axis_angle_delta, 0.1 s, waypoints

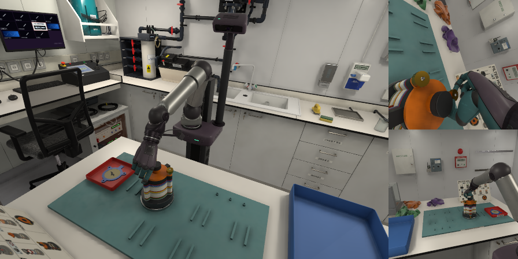R 680 103 162, 18 -29 -94, 85 52 0, 9, tips 18 30 106, 18 63 108, 6 45 62, -10 43 56, -22 42 51. Base. Camera 1087 473 661, -81 -35 -47, -43 90 6

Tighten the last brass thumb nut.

position: -0.1 0.2 0.0; rotation: -0.04 0.22 0.97 0.7; gripper: 0.0; thumb: 0.1 0.0 0.0; index: 0.0 -0.1 0.0; middle: 0.0 -0.1 0.1; ring: 0.0 -0.1 0.0; little: 0.1 -0.1 0.1
base: 0.0 0.0 0.0
